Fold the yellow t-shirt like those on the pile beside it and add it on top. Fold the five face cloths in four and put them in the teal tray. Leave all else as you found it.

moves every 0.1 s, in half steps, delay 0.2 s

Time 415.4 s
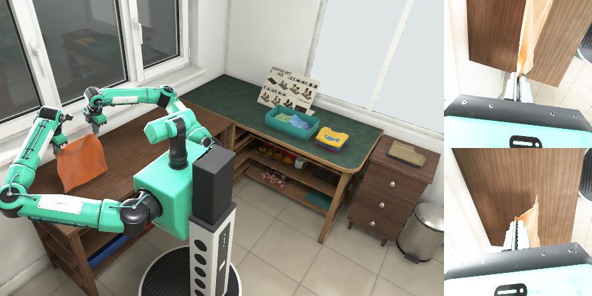C537 R358729581479597515578526443003e441700628 L328729541479597514578525443005e334708445

R534494550504502506500 L531494553504502506500
R534494550504502506500 L531494553504502506500e506486550
R533496552504502506500 L531494553505502504500
R532496549503502503500 L530496550505502504500
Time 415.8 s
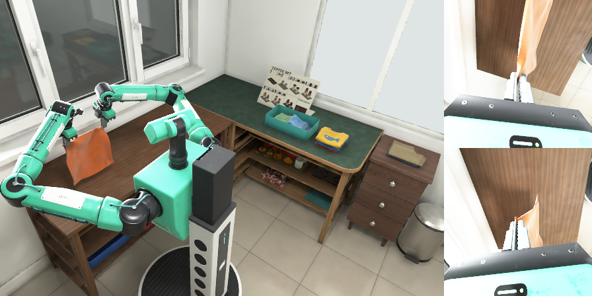C537 R364728591476595518577530443003e452701635 L334728551476595518576530443005e335705455

R530498544503502503500 L527498545503502503500
R522498532503502503500 L521498534503500503500
R515496521 L515498523
R507496509 L507498509
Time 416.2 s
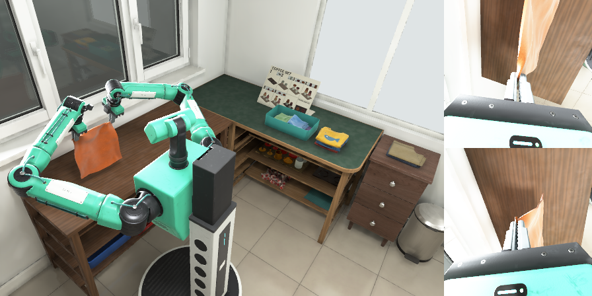C537 R371727603473594520575534443003e461703640 L340727563473594521575534443005e337704464

R502498501502500501500
hold
hold
hold
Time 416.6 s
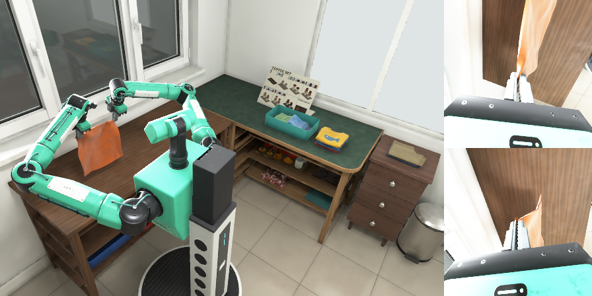C537 R372727604473594521574535443003e462703641 L341727564473594521575534443005e337704465

hold
R501498496 L500498496
R500498496
hold
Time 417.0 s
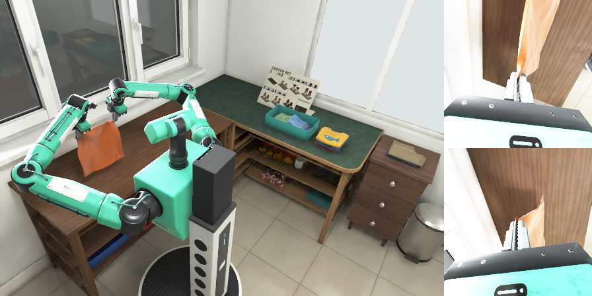C537 R372727604473594521574535443003e462703641 L341727564473594521575534443005e337704465

hold
hold
hold
hold
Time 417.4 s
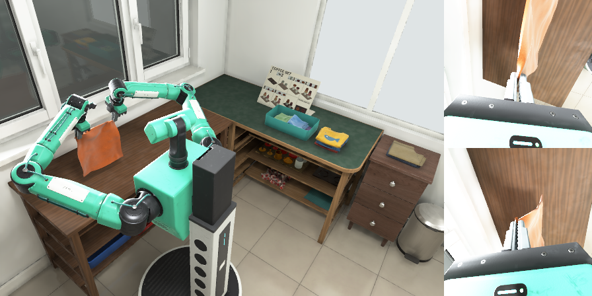C537 R371727604473594521574535443003e461703641 L341727564473594521575534443005e337704465

B499496500
B498486500
L504498500 B496474501
L507498505499502502500 B494462501
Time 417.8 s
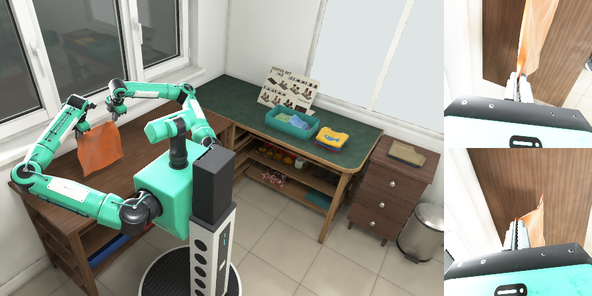C537 R372727604473594521575534443003e463703642 L341728564473594521575534443005e339704467

B492452500
B490444500
B489440500
B490438500
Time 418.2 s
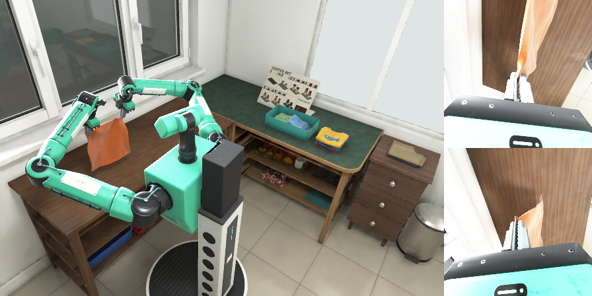C537 R384727618473594521575535443003e477703658 L353728578473594521574534442005e352704481

B490438500
B490441501
B491448501
B493457500
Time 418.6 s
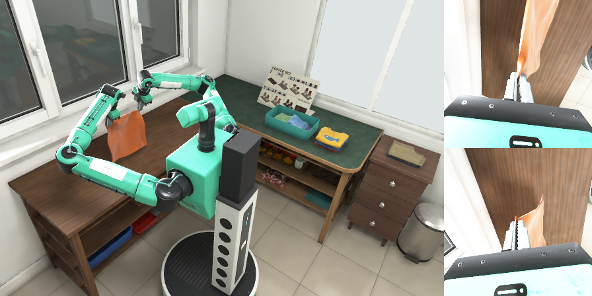C537 R402727638473594521575534443003e494703678 L371728598473594521574534443005e370704501

L498498493 B495467500
B496479500
B498491500
hold
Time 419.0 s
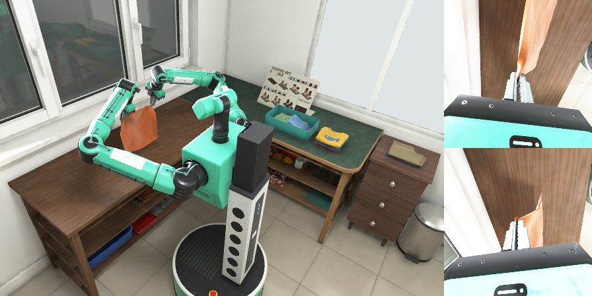C537 R414727652472594521575535443003e504703689 L383727611473594521574535443005e380704512

hold
hold
hold
hold
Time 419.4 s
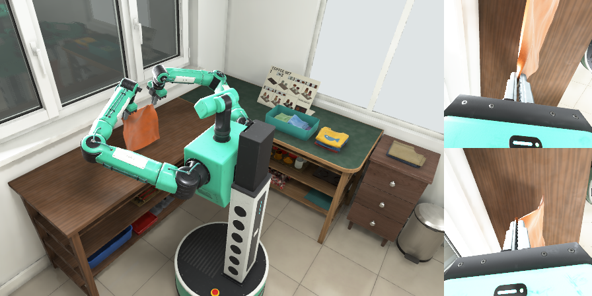C537 R414727651473594521575535443003e504703689 L383728611473594521574534443005e380704513

hold
hold
hold
hold
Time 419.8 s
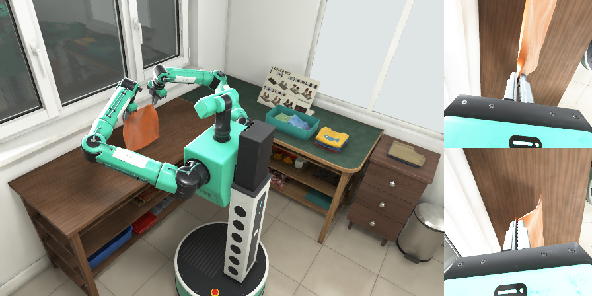C537 R415727652473594521575535443003e504703689 L384727612473594521574534443005e380704513

hold
hold
hold
hold
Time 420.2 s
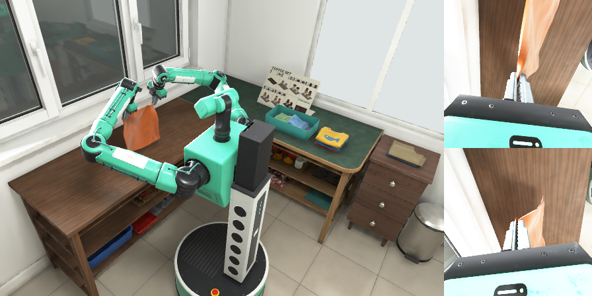C537 R415727652473594521575535443003e504703689 L384727612473594521574534443005e380704513

hold
hold
hold
hold
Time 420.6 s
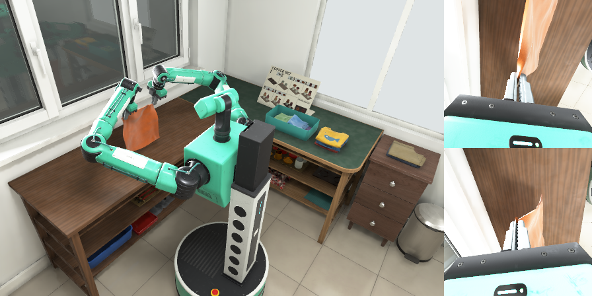C537 R414727652473594521575535443003e504703689 L384727612473594521574534443005e380704513

hold
hold
hold
R494498504501500503500 L494498504501500503500
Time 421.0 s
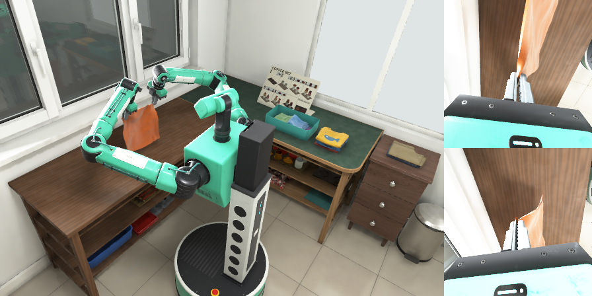C537 R414727652473594521575535443003e504703689 L384727612473594521574534443005e380704513

R484498513503500503500 L484498513503500503500
R472502523504500506500 L472502521504500506500
R461504528507500509500 L461504528505500509500
R458508531509500510500 L458506531507500509500
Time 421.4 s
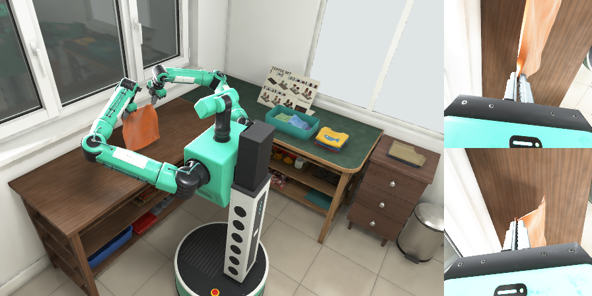C537 R412727654471593522574536444003e504704689 L381727614471593522574536443005e381704514

R460510531508500512500 L458508531509500510500
R460512531506500511500 L460512531509500510500
R460514531506500511500 L460514531509500510500
R460518531509500510500 L458518531508500512500e500512515
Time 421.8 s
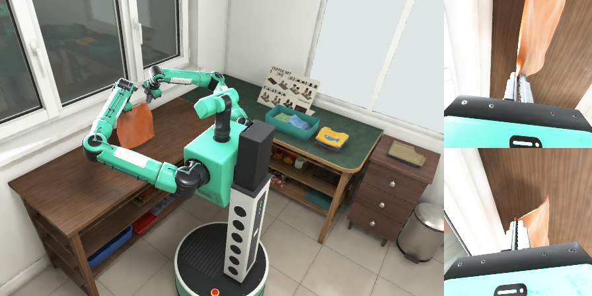C537 R403730661465590527571544446003e501706689 L372730621465590527571544445005e381707517

R460520530509500510500 L459520529508500512500e500512511
R460526530508500512500 L461524528507500509500
R464530527506500511500 L466530525507500509500
R480536514504500506500 L481536516
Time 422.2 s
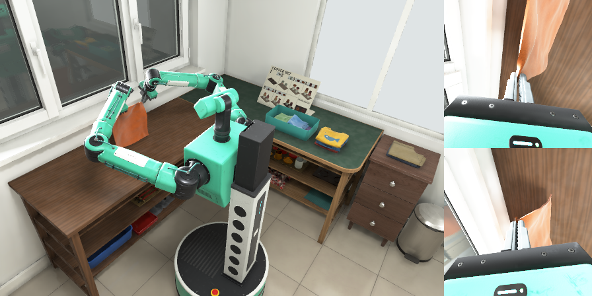C537 R392735669458585532567553449003e499710689 L362735629458585532567553448005e381710520

R500536500 L498536499
R521534485499500497500 L520536482499500497500
R535534471496500494500 L537534472496500494500
R541532467493500491500 L540530469495500491500
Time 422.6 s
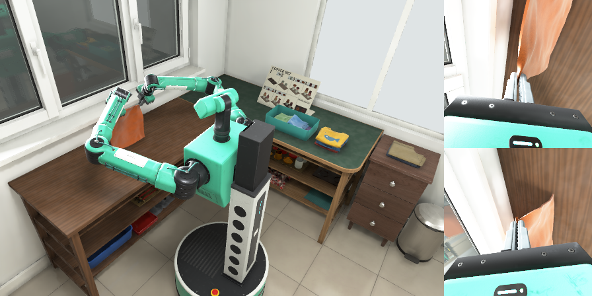C537 R390743671456583534566555449003e500714690 L360742631456583534566555449005e379715519

R540530469491500490500 L540530469494500489500
R540528469492500488500 L540530469492500488500e496508488
R540530469492500488500 L540530469491500490500
R540532470491500490500e509508506 L538530468491500490500
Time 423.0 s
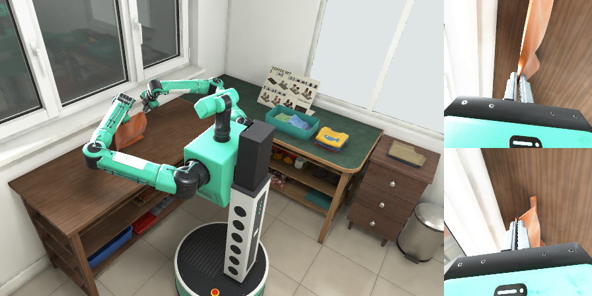C537 R399750664461588529569548447003e502716691 L368750624462588530569548447005e378717515

R537532472493500491500 L539534472491500490500
R535534471493500491500 L536536473493500491500
R534538473494500489500 L534538473494500489500
R534540473494500489500 L534538473494500489500
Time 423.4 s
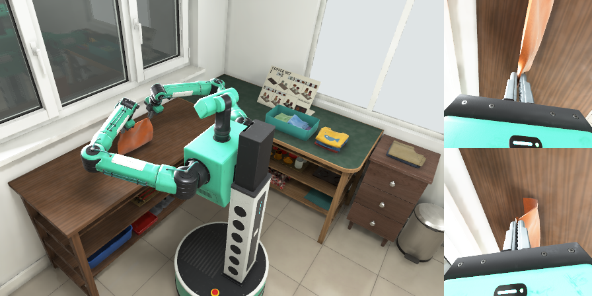C537 R407757658468592524573540444003e504718693 L376757618468592524573540444005e377720513

R534538473493500491500 L534538473493500491500
R534536473493500491500 L536538473493500491500
R534538473491500490500 L536536473493500491500
R534538473493500491500 L534538473493500491500
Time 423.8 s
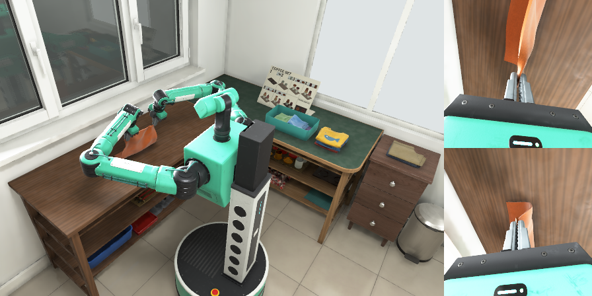C537 R414766653474595519575532442003e506722694 L383766612475595520575532442005e376724510

R534536473493500491500 L534536473493500491500
R534536473493500491500 L534536473493500491500
R536536473493500491500 L536536473493500491500
R537536472493500491500 L536536473495500491500e498516493
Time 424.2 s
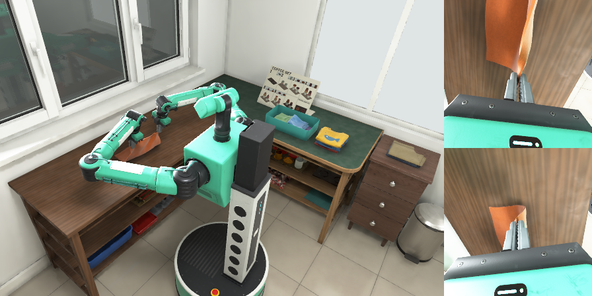C537 R422775646482597514577523441003e507726695 L392775606482597514577523441005e376729508

R535534471495500491500 L536536473495500491500
R535534471495500491500 L535534471493500491500
R537536472493500491500 L535534471492500493500
R536534473493500491500 L537534472494500493500
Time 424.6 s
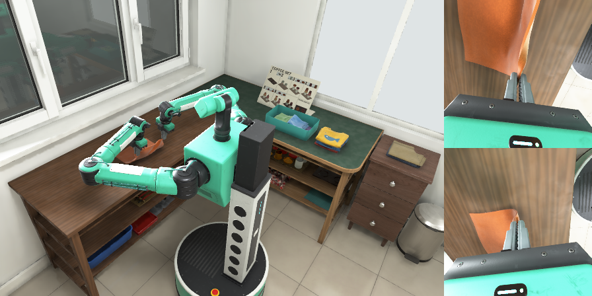C537 R430783640488599509579515440003e508730695 L399783600488599509579515440005e375733506

R537534472494500493500 L537534472495500491500
R535532471494500493500 L537532472495500491500
R537530472494500493500e501512498 L537530472496500494500
R537526472496500494500 L537526472496500494500
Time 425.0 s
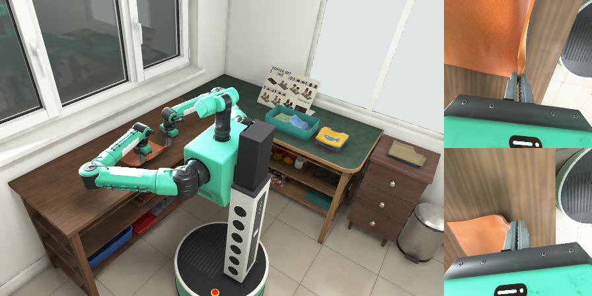C537 R438791634493600505579508439003e509735695 L407791594494600505579508439005e375738505

R534520473498500495500 L534520473
R528514479497500497500 L527514481497500497500
R518508486497500497500 L518508486e500500500
R509504493
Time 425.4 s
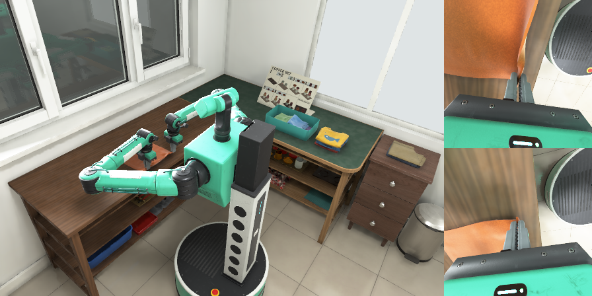C537 R445796629497600502579504439003e510737696 L414796589497600503579504439005e376741503

L503498497
hold
hold
hold
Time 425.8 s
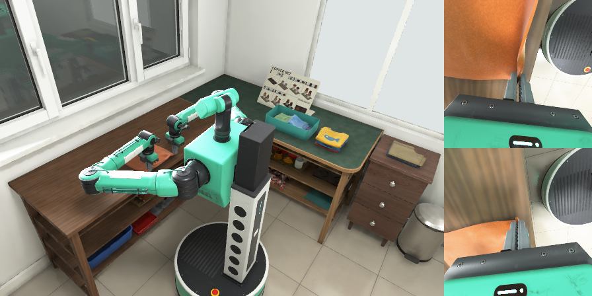C537 R446797628497600502579503439003e510737696 L415797588497600502579504439005e375740503

hold
hold
L502500501
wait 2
L501498498
hold
R501496498 L501496498
R497490503 L498492499
R489484506 L495484502498500499500
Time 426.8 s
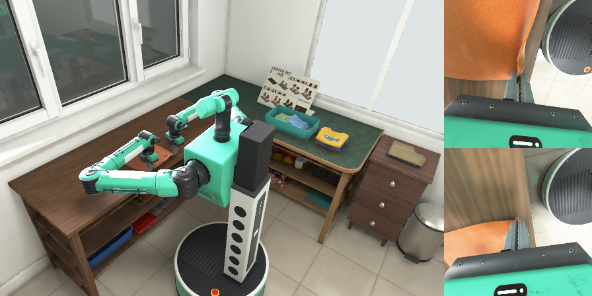C537 R445797628497600502579503439003e510737696 L415797588497600502579503439005e375740503

R480474512499500497500 L491474505497500497500
R474466516497500497500 L488466508
R470462516497500497500 L481462510497500497500
R469460518497498497500 L478458513497500497500
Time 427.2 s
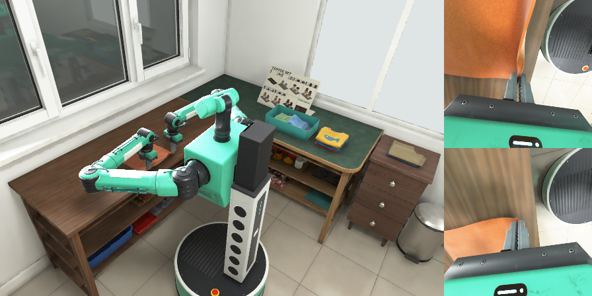C537 R441792631499600501579501439003e509735695 L413792590499600501579501439005e375738504

R469456520498498495500 L472456517498498495500
R469456520496498494500 L469456518496498494500
R467460519496498494500 L467462519496498494500
R464468520496498494500e480484492 L463468522496498494500
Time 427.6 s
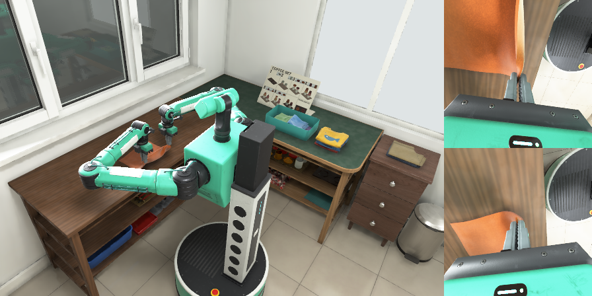C537 R433782636503600498580496440003e506731694 L406782594503600498580496440005e375734506

R461476523495498491500e476488491 L461476523494498493500
R458480524493498491500e469490486 L458480524493498491500
R457488526493498491500e469498486 L458488524493498491500
R459496527493498491500 L458496524494498489500
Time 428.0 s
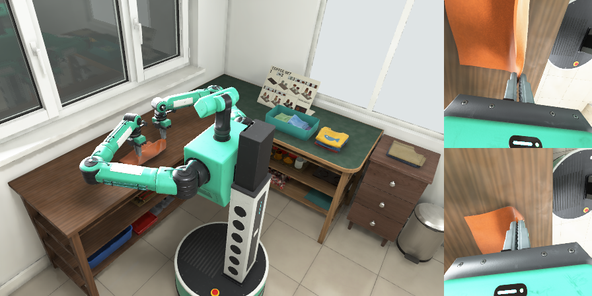C537 R426777641508599494581490442003e501728692 L398777599508599494580489441005e376731511

R460506525492498488500 L460506525494498489500
R463522524492498486500 L461522523492496488500
R463530522492498488500 L464530520492496488500
R466532521494498489500 L467532519492498488500
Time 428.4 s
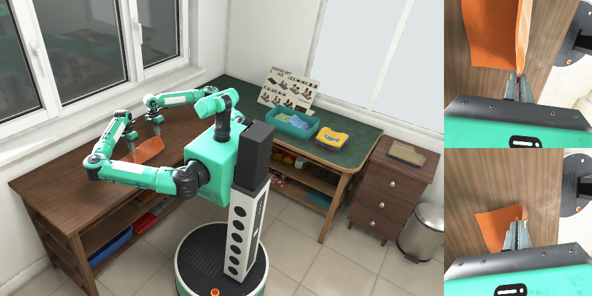C537 R416779647518598488580479444003e494730689 L389779605518598488580479444005e377733518

R469534520494498489500 L469534518493498491500e511514537
R469536518493498491500 L469538518495498491500
R472538517494498493500 L470540516495498491500
R472540517496498494500 L472540517494500493500
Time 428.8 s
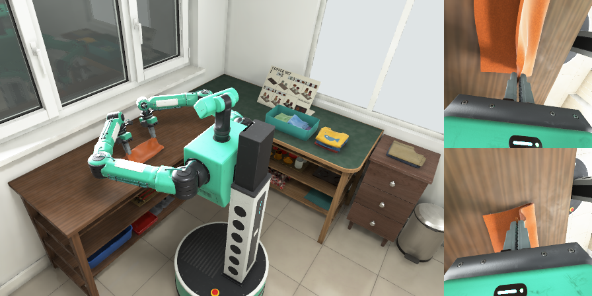C537 R409787651526595482579469447003e486734684 L382787609526595483579469447005e380737525

R472536517498498495500 L472536517497500497500
R475532514498498495500 L475532514499498497500
R483524511 L482524508499498497500
R489514506 L489516506
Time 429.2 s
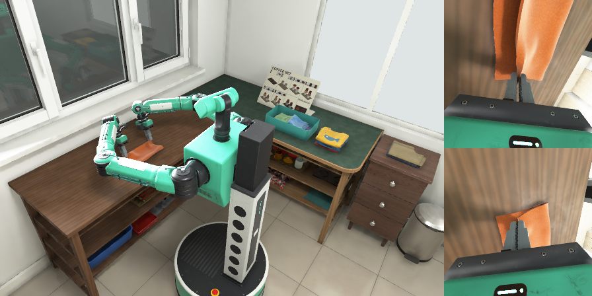C537 R403795655530593480578464449003e479738679 L375795613531593480578463449005e383741533

R497504503500500500500 L495506502
R500500500
hold
hold
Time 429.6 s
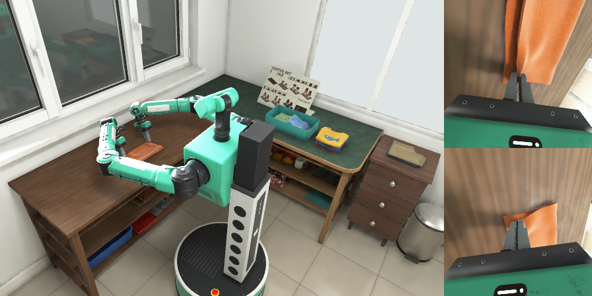C537 R401798656531593480578463449003e477739677 L374798614531593480578463449005e384742535

hold
R500500500 L501500498
R497502503 L498502499498500499500
R497502503499500497500 L498502499
R497502503 L498502499
hold
